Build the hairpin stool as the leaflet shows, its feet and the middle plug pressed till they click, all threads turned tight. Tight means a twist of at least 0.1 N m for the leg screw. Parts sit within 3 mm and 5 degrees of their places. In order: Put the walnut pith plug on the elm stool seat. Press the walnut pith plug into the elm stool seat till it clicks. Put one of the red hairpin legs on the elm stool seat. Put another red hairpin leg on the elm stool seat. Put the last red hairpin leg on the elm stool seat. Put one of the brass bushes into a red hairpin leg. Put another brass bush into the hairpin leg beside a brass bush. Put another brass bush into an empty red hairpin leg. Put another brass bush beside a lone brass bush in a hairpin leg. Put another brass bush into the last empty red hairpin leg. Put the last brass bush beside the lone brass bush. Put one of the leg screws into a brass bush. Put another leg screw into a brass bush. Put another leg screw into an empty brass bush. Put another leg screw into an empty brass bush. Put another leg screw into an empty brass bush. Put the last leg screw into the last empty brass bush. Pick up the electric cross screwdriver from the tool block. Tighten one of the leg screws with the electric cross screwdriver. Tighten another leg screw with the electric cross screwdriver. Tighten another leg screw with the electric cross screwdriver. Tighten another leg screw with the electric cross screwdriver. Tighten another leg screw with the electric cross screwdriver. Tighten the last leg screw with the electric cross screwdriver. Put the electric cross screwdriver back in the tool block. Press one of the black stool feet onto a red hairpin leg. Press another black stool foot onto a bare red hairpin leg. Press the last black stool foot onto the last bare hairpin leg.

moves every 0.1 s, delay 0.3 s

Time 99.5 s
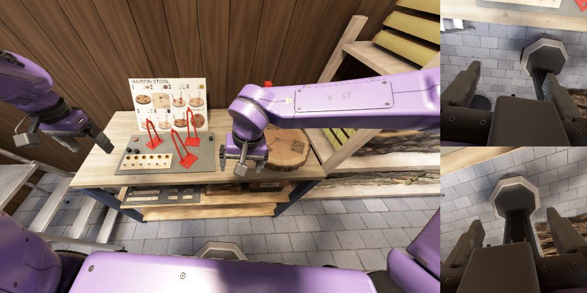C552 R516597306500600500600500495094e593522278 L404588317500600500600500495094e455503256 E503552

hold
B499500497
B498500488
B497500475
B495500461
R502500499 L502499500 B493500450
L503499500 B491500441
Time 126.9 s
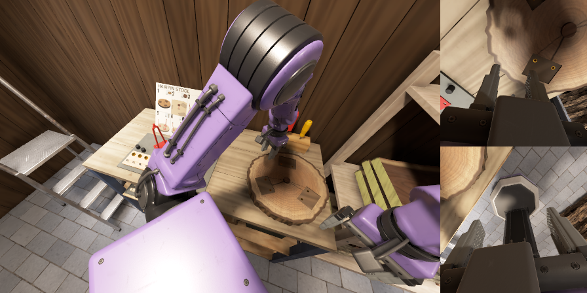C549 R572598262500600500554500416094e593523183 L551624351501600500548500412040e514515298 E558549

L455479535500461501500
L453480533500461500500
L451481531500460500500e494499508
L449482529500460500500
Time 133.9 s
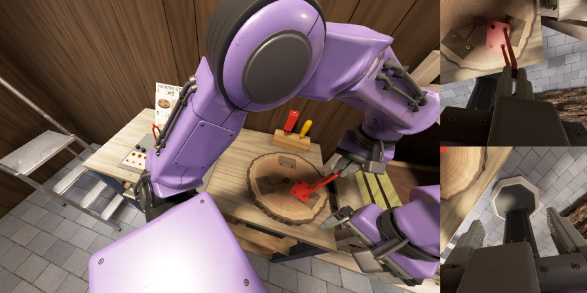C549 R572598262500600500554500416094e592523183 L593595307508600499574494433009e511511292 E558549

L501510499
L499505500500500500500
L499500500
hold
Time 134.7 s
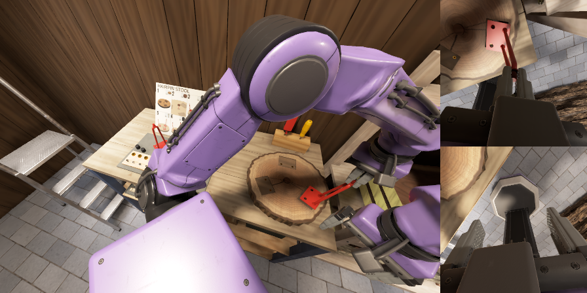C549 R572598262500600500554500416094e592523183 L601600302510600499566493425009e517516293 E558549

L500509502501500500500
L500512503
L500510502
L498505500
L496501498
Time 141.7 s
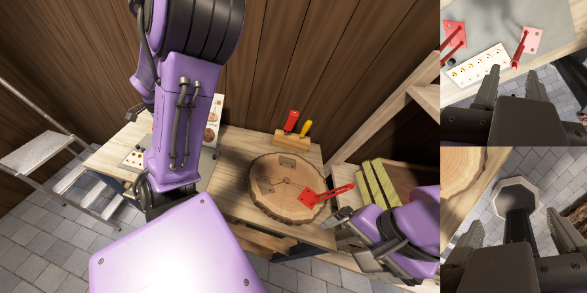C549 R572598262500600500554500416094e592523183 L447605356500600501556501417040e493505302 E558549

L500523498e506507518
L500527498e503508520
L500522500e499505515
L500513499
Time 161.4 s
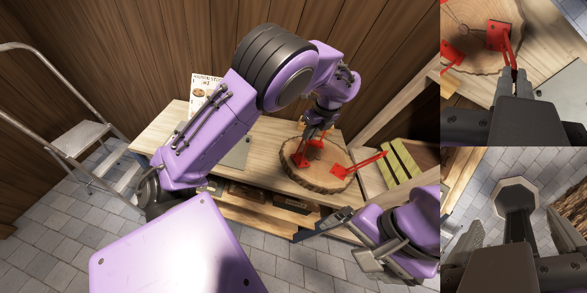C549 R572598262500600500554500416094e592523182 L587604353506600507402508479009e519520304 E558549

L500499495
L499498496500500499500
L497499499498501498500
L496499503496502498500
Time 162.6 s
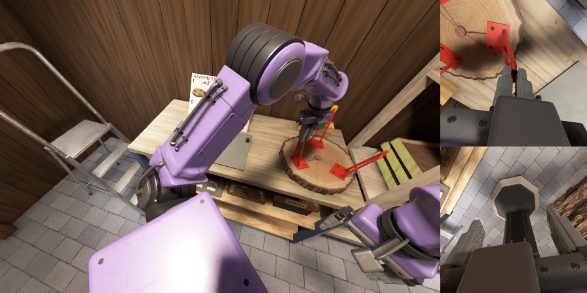C549 R572598262500600500554500416094e592523182 L585606355509600501403509479009e517521309 E558549

L509500501500500504500
L507500501
L504499501
hold
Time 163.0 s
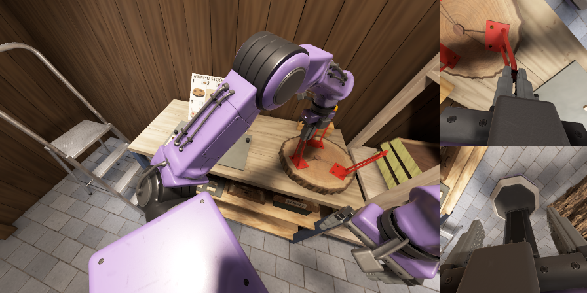C549 R572598262500600500554500416094e592523183 L587606356502600500403502477009e521525310 E558549

L501500500
hold
L501500500500500500500
hold
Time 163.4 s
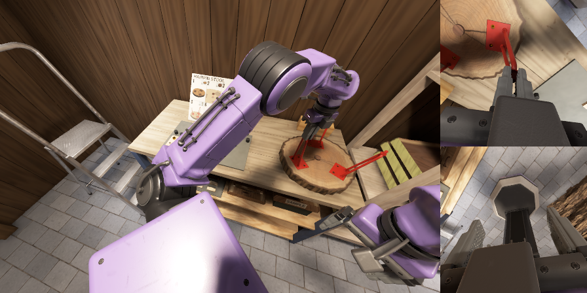C549 R572598262500600500554500416094e593523183 L589606356501600500403501477009e522526311 E558549

hold
hold
L500501499500500499531
hold
hold
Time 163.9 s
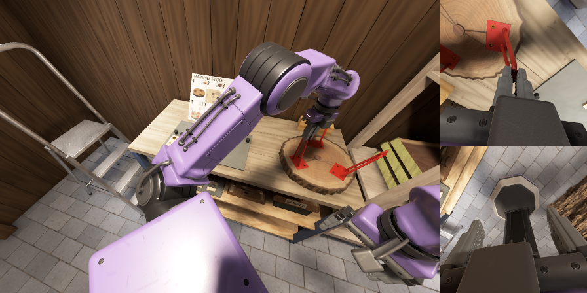C549 R572598262500600500554500416094e593523183 L589606356501600500403501477009e522526311 E558549

L500500500500500500500
L499498501
L497488501
L492477503500498500500
L477476507500495500500
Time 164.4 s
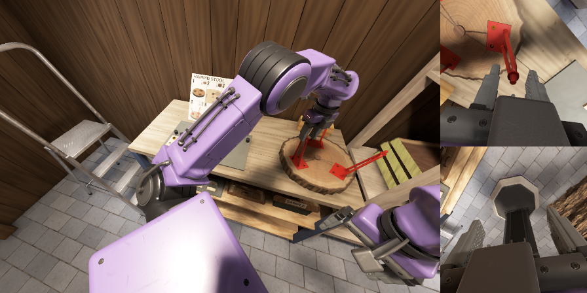C549 R572598262500600500554500416094e593523183 L589606356501600500403501477040e522526311 E558549

L459484512500490500500e477476494
L442496518500487500500e472473494
L432503521500484500500e469474495
L427509523499483501500e468478499
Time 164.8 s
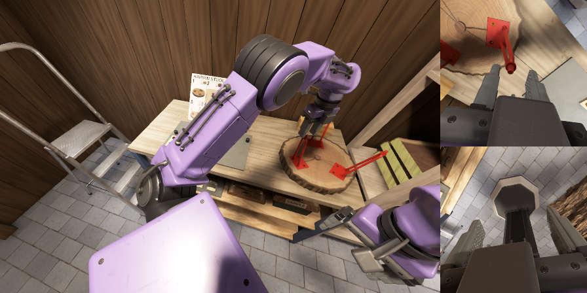C549 R572598262500600500554500416094e592523183 L586601357501600500403501475040e519523310 E558549

L427513523499483501489e470483501
L427515523500483501500e472486503
L428517522500484501500e474489504
L428517522500483501500e476492507
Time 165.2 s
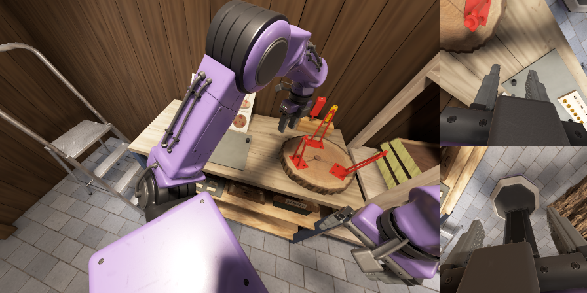C549 R572598262500600500554500416094e593524183 L561601365502600500410501455040e506513309 E558549

L428518523500483501500e477495509
L428519523500483501500e478497512
L428520523500484501500e479499515
L429521522500484500500e480501517
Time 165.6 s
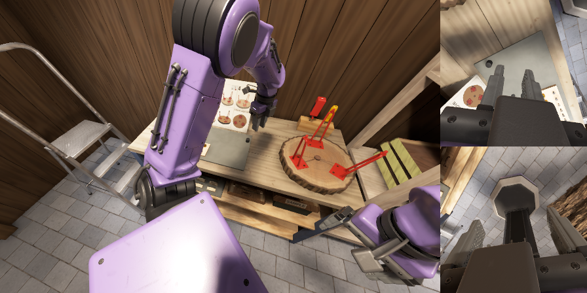C549 R572598262500600500554500416094e593524183 L535607372501600500422501438029e496509311 E558549

L429521523500484501500
L429522523500483501500
L429523523501483501500
L429524522501484501500
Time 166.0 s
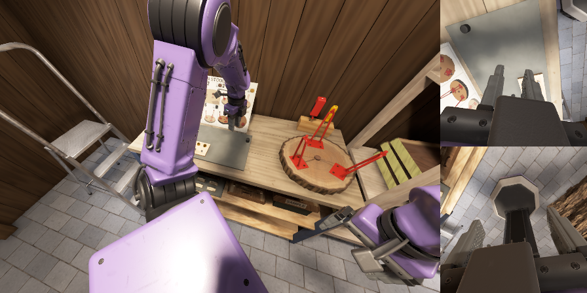C549 R572598262500600500554500416094e593524183 L513614379501600500434501425029e490509315 E558549

L429524522501484501500
L430525523500484501500
L430525523500484501500
L430527523500484501500e474525529
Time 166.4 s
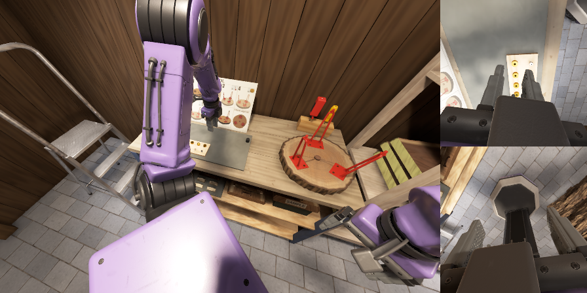C549 R572598262500600500554500416094e593524183 L488622387501600500450501413029e482512323 E558549

L430528523501484501500e473528528
L431530523501484501500e479533529
L433531522501485501500e479536529
L440531520501486501500
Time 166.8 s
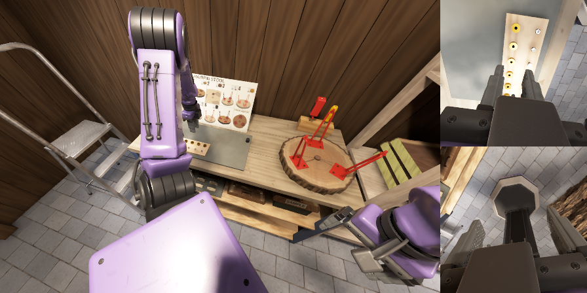C549 R572598262500600500554500416094e593524183 L460632395501600499471500404029e469521336 E558549

L450531517501488501500
L467530512
L482527507501496501500
L494517503
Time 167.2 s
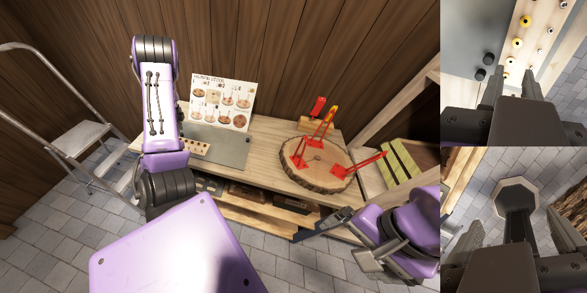C549 R572598262500600500554500416094e593523183 L440642401501600500487500401029e463531343 E558549

L499508501
hold
hold
hold
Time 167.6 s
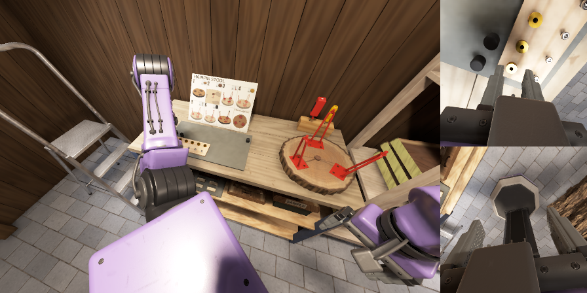C549 R572598262500600500554500416094e593524183 L431652404500600500494500400029e458540348 E558549

hold
hold
L501500501
hold
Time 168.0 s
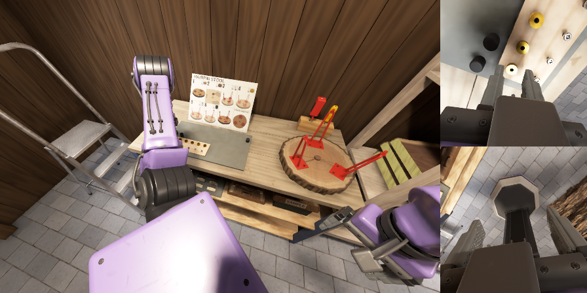C549 R572598262500600500554500416094e593524183 L431652404500600500494501400029e458541348 E558549

L500500501
hold
hold
hold
L498508500
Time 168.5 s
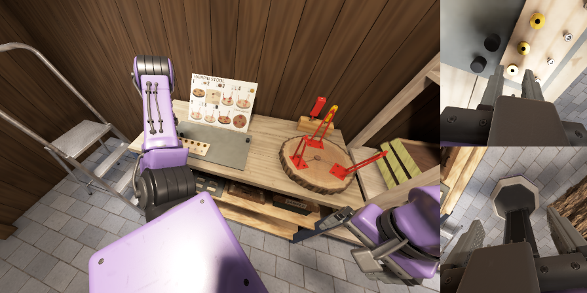C549 R572598262500600500554500416094e593524183 L431652405500600501494501400029e458541348 E558549

L497516500499500499500
L497520500
L498516501
L500510500
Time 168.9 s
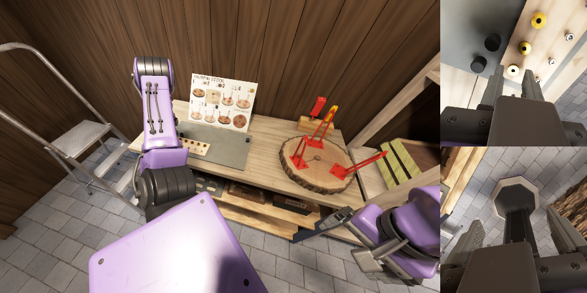C549 R572598262500600500554500416094e593524183 L431654405500600501494501400029e457541348 E558549

hold
hold
hold
L499499500500500501471
